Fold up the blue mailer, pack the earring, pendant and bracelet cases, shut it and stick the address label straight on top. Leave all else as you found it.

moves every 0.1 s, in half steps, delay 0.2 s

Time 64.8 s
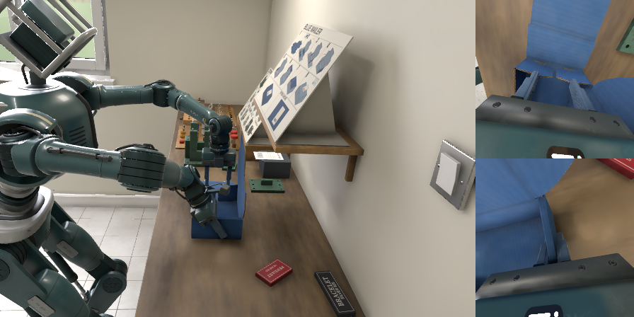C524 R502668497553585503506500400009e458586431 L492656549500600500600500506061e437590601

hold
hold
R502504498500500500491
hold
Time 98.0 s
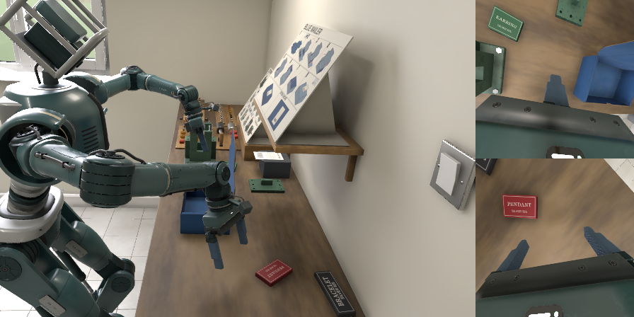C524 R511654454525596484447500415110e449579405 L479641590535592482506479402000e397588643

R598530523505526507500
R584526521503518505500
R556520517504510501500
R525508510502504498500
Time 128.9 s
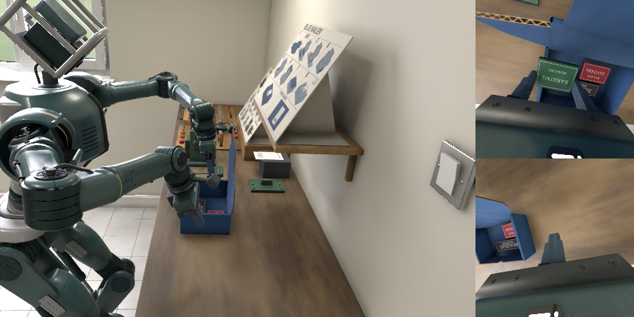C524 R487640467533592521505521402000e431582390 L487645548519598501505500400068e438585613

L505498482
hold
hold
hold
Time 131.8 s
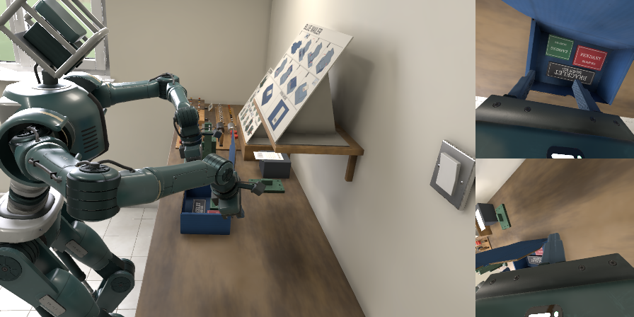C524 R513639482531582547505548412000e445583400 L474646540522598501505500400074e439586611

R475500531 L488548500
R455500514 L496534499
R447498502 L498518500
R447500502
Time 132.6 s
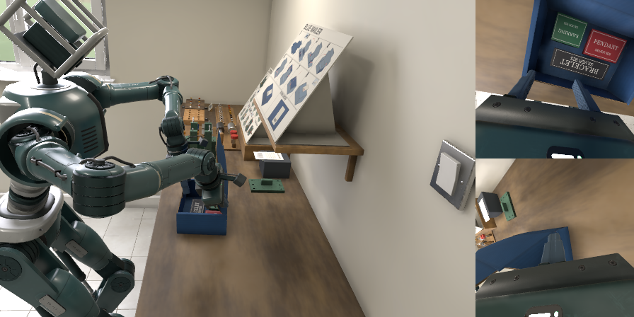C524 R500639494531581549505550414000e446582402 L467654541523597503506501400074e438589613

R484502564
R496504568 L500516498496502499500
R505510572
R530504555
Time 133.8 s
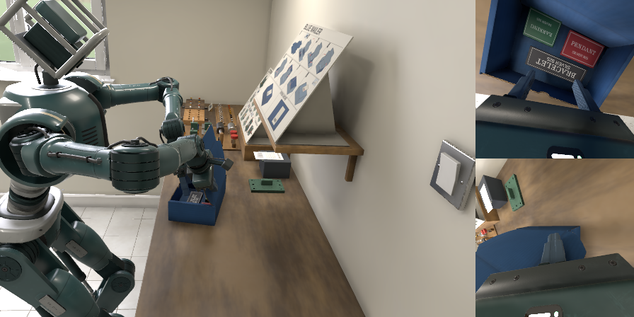C524 R490640516531581549505550414000e458578417 L467656541523597501506500400074e438590613

R498504500
hold
L498496502
L491476517500508500500
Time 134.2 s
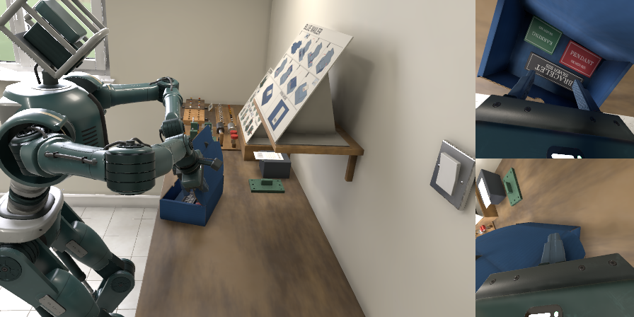C524 R486640515532581549505550414000e456578415 L467656541523597501506500400074e438590613

L484458536500518500500
L474466555498528502500
L468486566500530502500
L470510562500524500500
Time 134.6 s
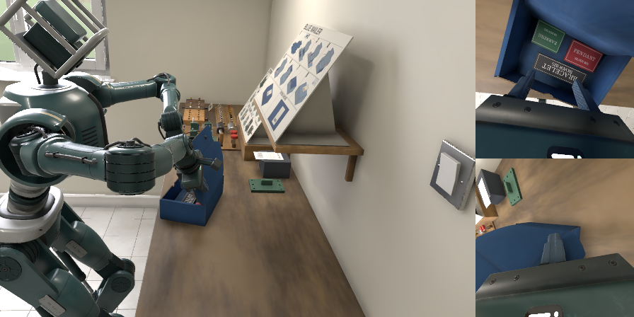C524 R486640515531581549505550414000e456578415 L465650546523597499497500400074e434588618

L476522551500516500500
L487524532
L496520512
L500518500
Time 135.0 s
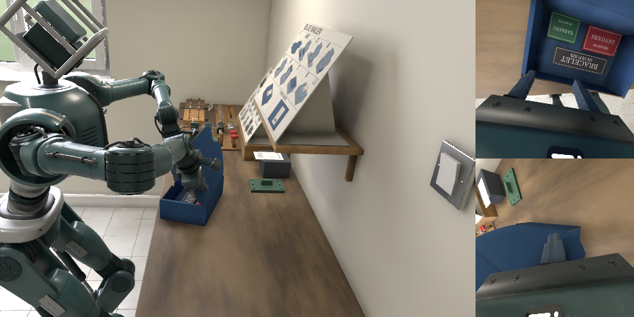C524 R485640515531581549505550414000e456578415 L459652558522597495481500402074e421588631

L500518500
L500518500
L500518500502500502500
hold
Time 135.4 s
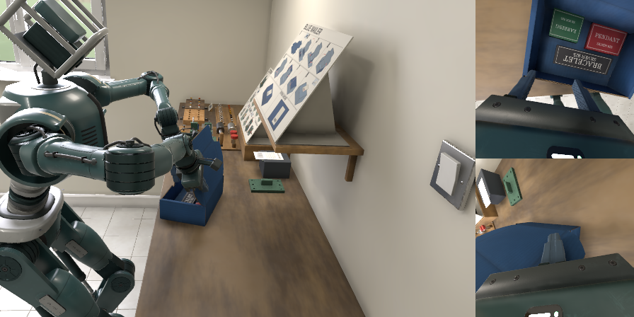C524 R485640515532581549505550414000e457578415 L459654559523597495481499402074e419590632

hold
L500506500
L498494500
L494492501502498500500
L490496500502494500500
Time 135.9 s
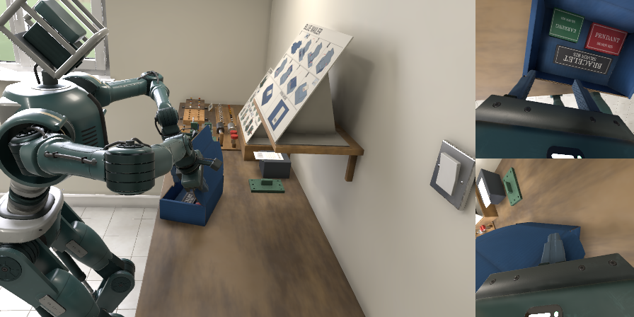C524 R485640515531581549505550414000e456578415 L459654559522597495481499402074e419590632

L492510501
L498520500500498500500
L500516500
hold
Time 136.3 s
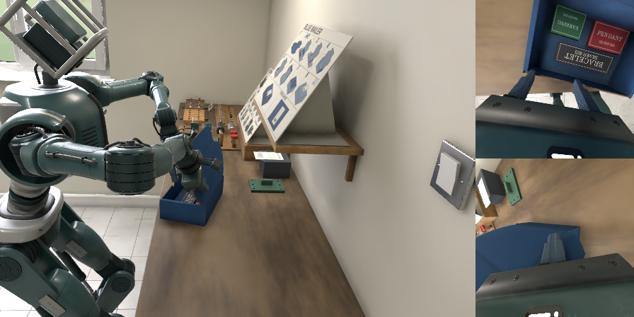C524 R485640515531581549505550414000e456578415 L457654559522597496483500401074e420589632

hold
R516502488 L500514502500500502500
R532502476 L500514500
R547500467e490504486 L503514496500496502500e507498495
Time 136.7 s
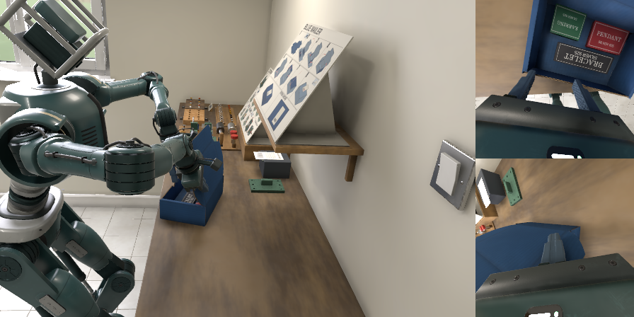C524 R486640515531581549505550414000e456578415 L457654559523597495483499401074e419590632

R554500462e487502482 L504514488500494502500
R559500458 L507514479500492502500
R559498458 L510514471500490502500
R559496460 L515514466500486502500
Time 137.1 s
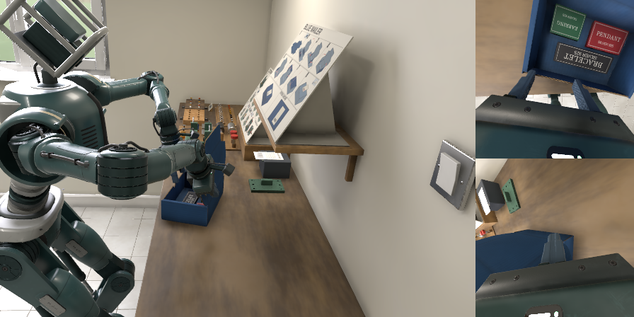C524 R495640507531581549505550414000e454579411 L458654558523597495486498401074e420589632

R557500460 L516514462500484502500
R557500458 L518514458500484502500
R555500460 L519514456500484502500
R547500467 L516514460500484500500
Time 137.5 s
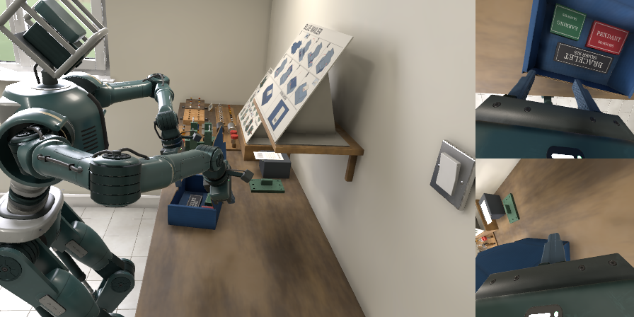C524 R507640498531581549505550414000e452581408 L461654551523597497496498400074e427590626

R536500475 L516514464500486500500
R518502487 L512514472500490502500
R507502495 L509514479500492502500
L506514487
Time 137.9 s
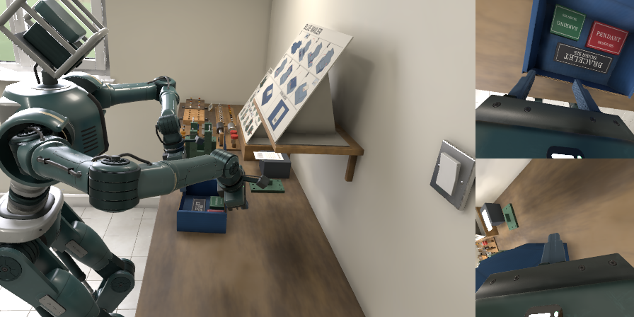C524 R516639492531581549505550414000e451583407 L464654543524597499506498400074e434591618

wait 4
R502502500
R504502501
hold
hold
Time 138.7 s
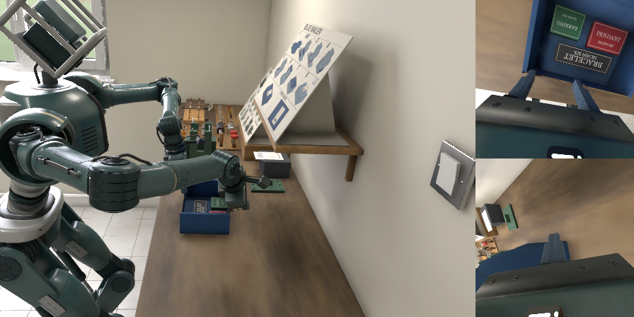C524 R516639492531581549505550414000e451583407 L465654541523597500508498400074e437591615

hold
R473502502 L500516498
R449502502 L500518498
R451500503
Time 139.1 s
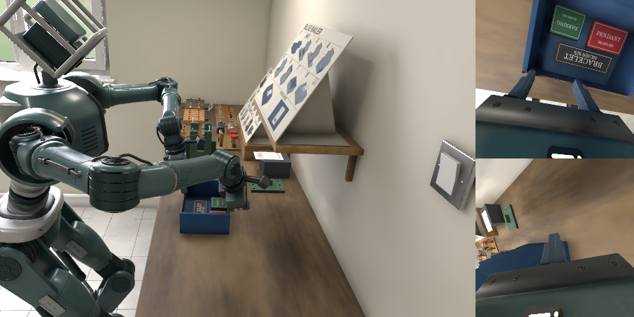C524 R516639492531581549505550414000e452583407 L465654541523597500508498400074e437591615

R461502502e486492486
R459502502e484488485
R451500503 Le505502495
R445500514
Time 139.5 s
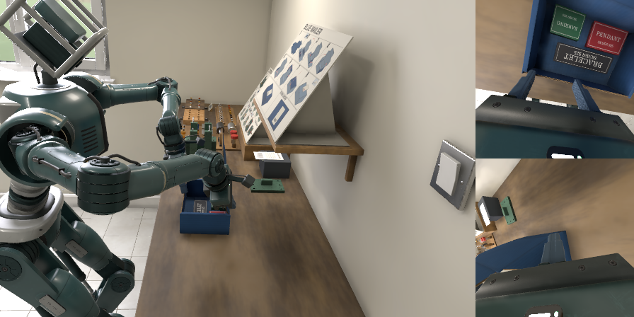C524 R506639492532581549505550414000e448582403 L465654541524597500508498400074e437591615

R445502528
R452502547
R467500560
R482500564
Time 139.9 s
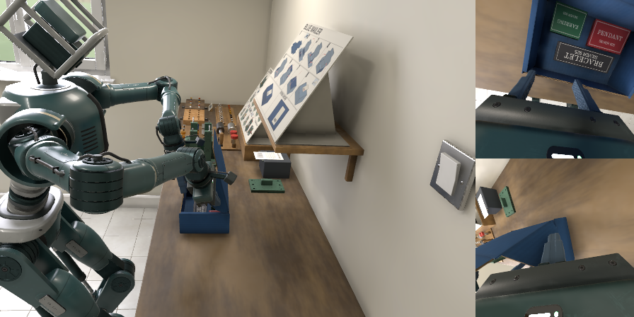C524 R494640496532581549505550413000e446580401 L464654541523597500508498400074e437590615

R496502564
R515502559
R530502553500500500500
R544502543
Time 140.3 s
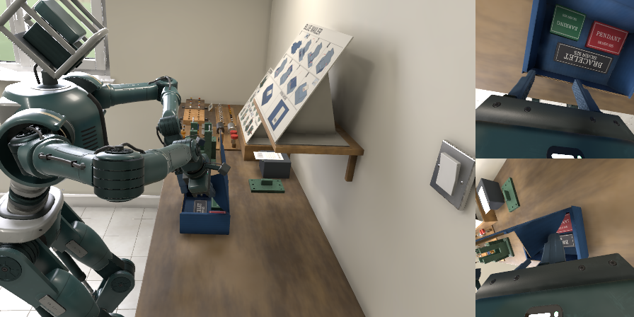C524 R491640509532581549505550413000e453579410 L465654541524597500508498400074e437590615

R544502529
R512502514
R473502502e497492495
R441504491e487492478
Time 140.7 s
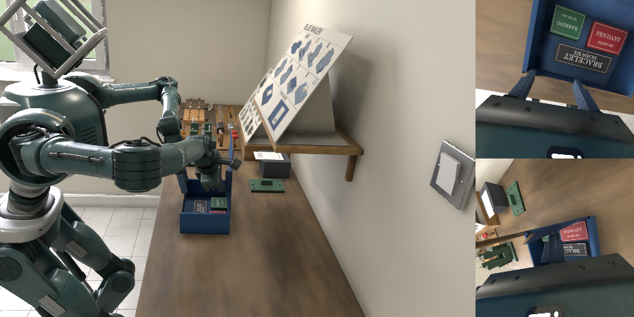C524 R499639517532582548505550413000e459579419 L465654541524597500508498400074e437590615

R425504487e485498478
R449504490e490500484
R484502498
R500504500
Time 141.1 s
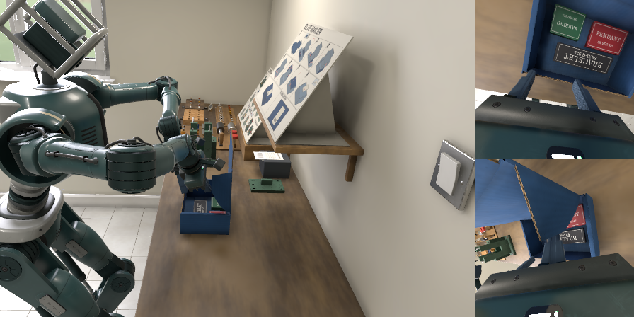C524 R486640515532581549505550413000e457578416 L465654541524597500508498400074e437590615

hold
hold
hold
hold
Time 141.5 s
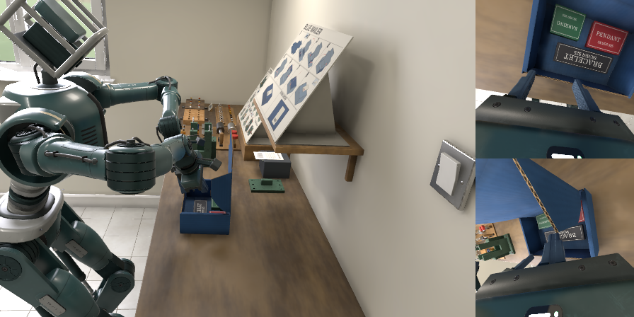C524 R485640515532581549505550413000e457578416 L465654541524597500508498400074e437590615

R492502499490500502540 L500484498500498502460
R480504499479498505540 L501454504500498502460
R468506499473498504540 L510438540494500499460
R462506498473498504540 L514446579486500498460
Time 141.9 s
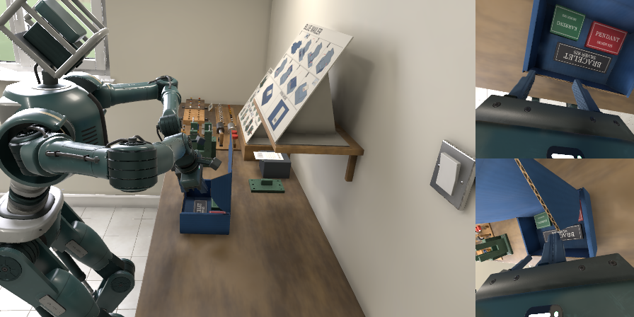C524 R484641515531584544504545411004e457577416 L465652541523597500509498400068e437589615

R460508500473498504540 L521466604477500494460
R462508500473500504540 L524482613471500492460
R462512498473500506539 L531490614467500489463
R466516499475498506500e512478554 L545492606468500487500
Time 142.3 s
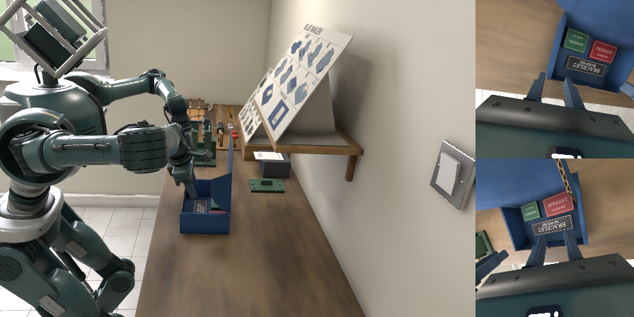C524 R476642515528592528505527404040e460572425 L469642558526596488509486401032e423586629

R474524498473498504500 L572496590468500487500
R482530499475498504500 L595496565467500489500
R488532498479498505500 L613498541473500490500
R494526499488500502500 L616500519479500493500e561514473
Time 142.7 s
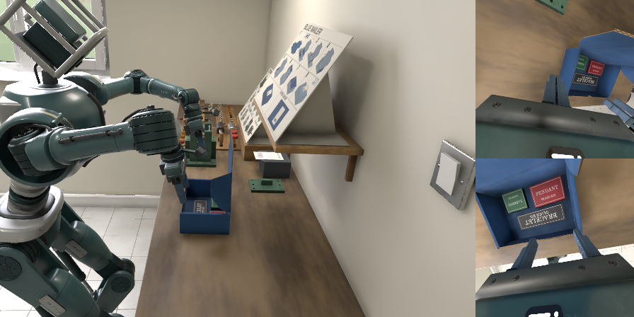C524 R469646515524597509505508400074e463568437 L481640579533588466507462408000e401591642

R496522499494500501500 L604500479e579508459
R498524500 L587500444496500497500e586500450
R500526498 L555500427
R500524500 L526500433502500498500
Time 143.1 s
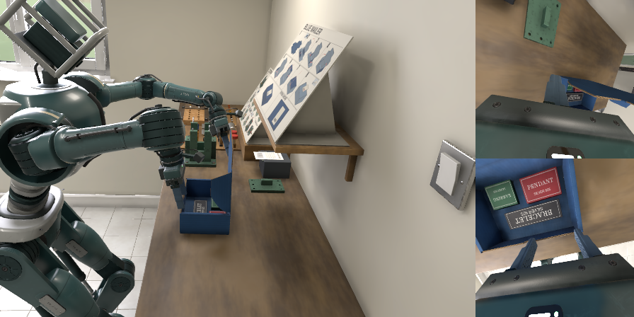C524 R468651515523597501505500400074e465569445 L504640580536581454505450414000e412594637

R498516502 L508500459
hold
hold
hold
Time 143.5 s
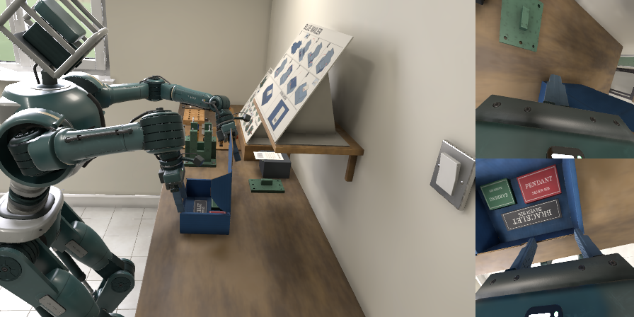C524 R468654514523597501505500400074e466571445 L509640568537581455505450413000e422594630

L472502496
L447502492
L441502491
L445500490
